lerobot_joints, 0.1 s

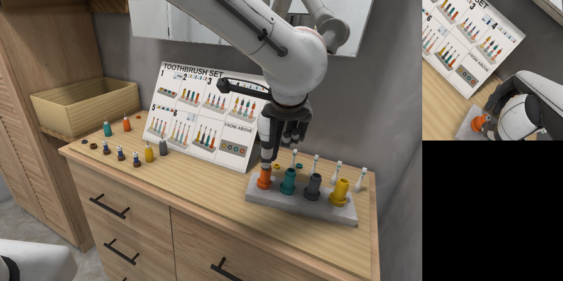R joints 63 21 100 30 50 -91, 434 -485 130, -1 1 -100, 97 -23 -1, 27, tips 21 42 177, 33 90 178, 9 90 178, -14 56 92, -31 58 82. Torso joints 520. Camera -77 -392 455, 87 9 -49, 11 -99 2
{"j1.pos": 63.3, "j2.pos": 20.7, "j3.pos": 100.0, "j4.pos": 29.5, "j5.pos": 50.0, "j6.pos": -91.0, "grip.pos": 20, "thumb_x.pos": 21.5, "thumb_y.pos": 42.3, "thumb_z.pos": 177.1, "index_x.pos": 33.5, "index_y.pos": 90.4, "index_z.pos": 178.3, "middle_x.pos": 8.9, "middle_y.pos": 90.3, "middle_z.pos": 177.7, "ring_x.pos": -13.9, "ring_y.pos": 56.2, "ring_z.pos": 92.0, "little_x.pos": -31.4, "little_y.pos": 57.5, "little_z.pos": 82.2, "t1.pos": 520.5}

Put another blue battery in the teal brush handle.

{"j1.pos": 63.2, "j2.pos": 20.1, "j3.pos": 99.6, "j4.pos": 28.6, "j5.pos": 50.8, "j6.pos": -90.3, "grip.pos": 20, "thumb_x.pos": 21.5, "thumb_y.pos": 42.4, "thumb_z.pos": 177.1, "index_x.pos": 33.8, "index_y.pos": 90.3, "index_z.pos": 178.3, "middle_x.pos": 8.9, "middle_y.pos": 90.4, "middle_z.pos": 177.7, "ring_x.pos": -13.9, "ring_y.pos": 57.0, "ring_z.pos": 93.7, "little_x.pos": -30.4, "little_y.pos": 56.6, "little_z.pos": 82.8, "t1.pos": 520.5}
